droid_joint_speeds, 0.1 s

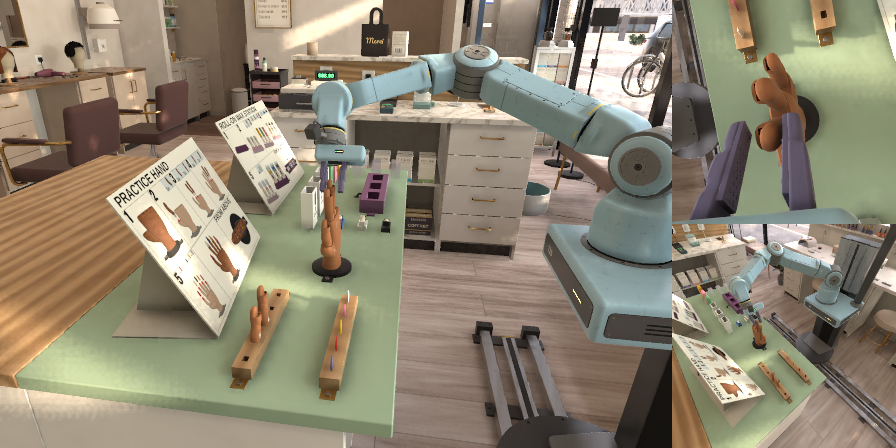R joints 44 70 71 77 -53 77 84, 661 -22 202, -1 57 -82, 100 0 -1, 26. Torso joints 560. Base. Camera 495 876 514, 14 -91 -40, -99 -16 0

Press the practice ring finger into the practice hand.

[-0.01, -0.15, 0.03, -0.08, 0.07, 0.18, -0.07, 0.64, 0.000, 0.000, 0.000, 0.00]
